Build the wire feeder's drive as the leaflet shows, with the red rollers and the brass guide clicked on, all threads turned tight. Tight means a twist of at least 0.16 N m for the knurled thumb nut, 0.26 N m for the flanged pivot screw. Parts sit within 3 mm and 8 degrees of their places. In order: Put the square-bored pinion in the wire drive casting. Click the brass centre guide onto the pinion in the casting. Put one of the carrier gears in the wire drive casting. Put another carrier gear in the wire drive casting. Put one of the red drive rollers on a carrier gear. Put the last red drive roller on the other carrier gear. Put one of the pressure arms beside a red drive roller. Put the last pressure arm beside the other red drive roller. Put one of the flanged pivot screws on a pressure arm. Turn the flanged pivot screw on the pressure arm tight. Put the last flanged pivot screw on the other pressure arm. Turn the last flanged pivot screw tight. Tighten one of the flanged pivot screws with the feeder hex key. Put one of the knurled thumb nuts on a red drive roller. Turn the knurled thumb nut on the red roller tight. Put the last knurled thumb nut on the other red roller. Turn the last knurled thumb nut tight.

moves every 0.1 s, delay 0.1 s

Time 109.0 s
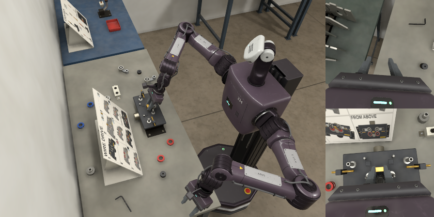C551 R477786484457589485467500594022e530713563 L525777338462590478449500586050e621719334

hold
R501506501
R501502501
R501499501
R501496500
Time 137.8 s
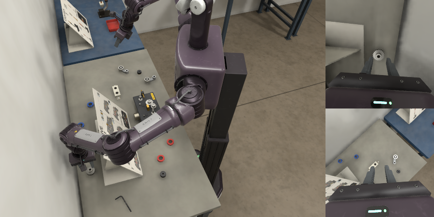C551 R437721548457589516535500594029e521659586 L407791393500600500404500471038e464687360

R515507520500501499500e519514504 L502508501
R513519515 L501506500
R510534510500501500500
R510545509500502499500
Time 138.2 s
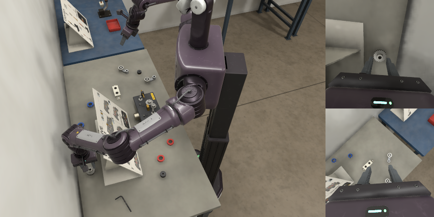C551 R443726557457589516536501593050e531670588 L407795394500600500404500471038e464689361

R509546510
R509546510500501500500e512514500
R510546509500502500500e510505500
R510545509e508501500
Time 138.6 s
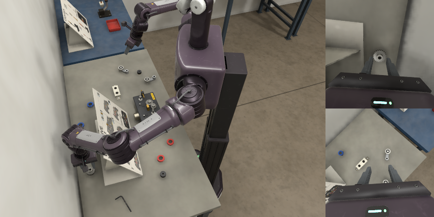C551 R447746561459590517538500592050e538680589 L407795394500600500404500471038e464689361

R509545509500501500500e504499500
R508542509500501500500e499498500
R506538507500501501500e495497501 L501499500
R505530505
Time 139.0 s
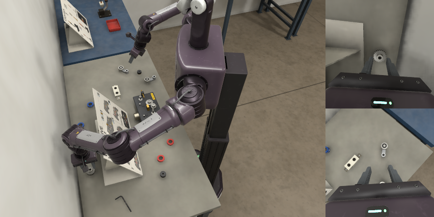C551 R450767566460590518541500591050e541680588 L407795394500600500404500471038e464689361

R504520503
R503510501500500500500
hold
hold
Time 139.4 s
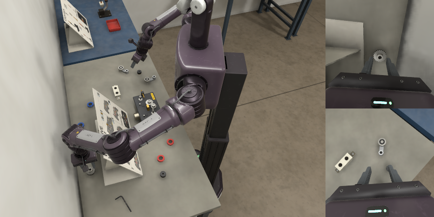C551 R452777568460590518541500591050e540679589 L407795394500600500404500471038e464689361

R501499499
hold
L501499499
R501499498 L501499498
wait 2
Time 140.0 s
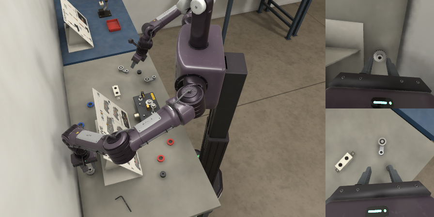C551 R452777568460590518541500591050e539679589 L407795394500600500404500471038e464689361

L502500499
hold
hold
L501499499
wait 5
L501506500
L501512500
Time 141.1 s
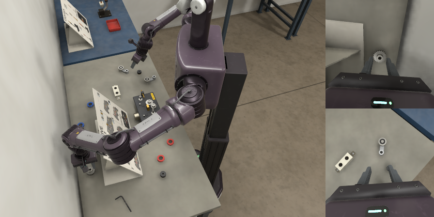C551 R452777568460590518541500591050e539679589 L407795393500600500404500471038e464689361

L501513500
L500511500500501500462
L501507500
hold
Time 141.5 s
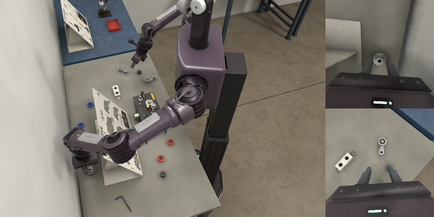C551 R452777568460590518541500591050e539679589 L407801394500600500404500472038e463692363

hold
hold
L501499499
hold
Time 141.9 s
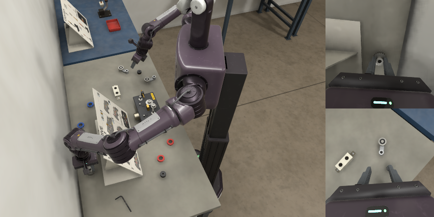C551 R452777568460590518541500591050e539679589 L407801394500600500404500472021e463693364

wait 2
L501490499
L501480499
L501472499
L502468499
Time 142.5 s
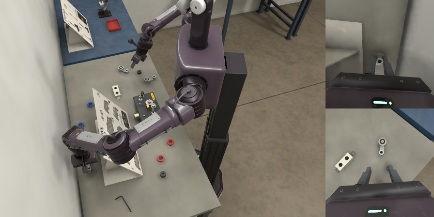C551 R452777568460590518541500591050e539679589 L407796394500600500404500472021e464691362

L501472500
L501480500
L501489500
L501496499
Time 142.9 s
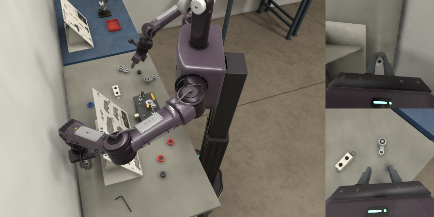C551 R452777568460590518541500591050e539679589 L407785394500600500404500472021e465686359

hold
hold
B501497500
B504489500
B508477500
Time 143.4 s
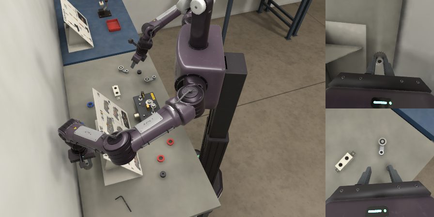C551 R452777568460590518541500591050e539679589 L407785394500600500404500472021e465685359

B513466500
B516457500
B518450499
B519447499
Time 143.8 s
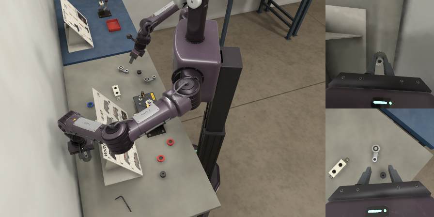C551 R448777582460590519541499591050e535679603 L403785408500600500404500472021e461685374

B519447499
B518451500
B516456500
B513464500
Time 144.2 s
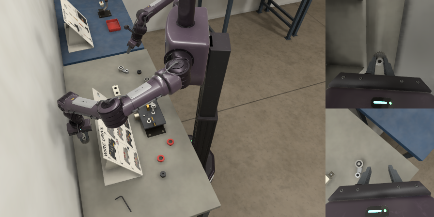C551 R441777607460590518541500591050e529679627 L396785433500600500404500472021e454685397

B509474500
B505486499
hold
hold
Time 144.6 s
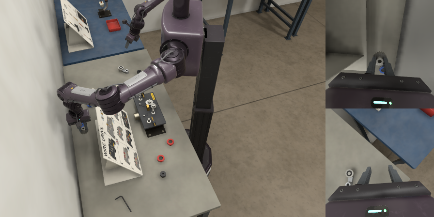C551 R437777620460590518541500591050e525679640 L392785446500600500404500472021e451685409

hold
hold
hold
hold
